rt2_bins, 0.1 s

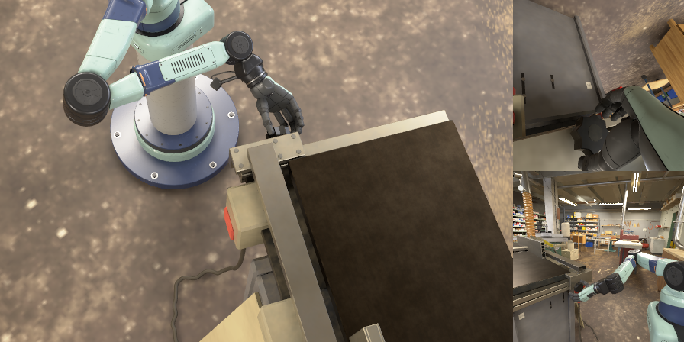R 28 495 812, 46 89 0, -58 30 -75, 69, tips 15 2 124, 21 86 126, 4 85 125, -12 87 122, -27 85 109. Camera 608 890 2295, -29 -23 -93, -72 69 6

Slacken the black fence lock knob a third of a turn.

0 128 129 128 128 128 128 82 128 128 128 128 127 128 128 127 128 128 127 128 128 127 129
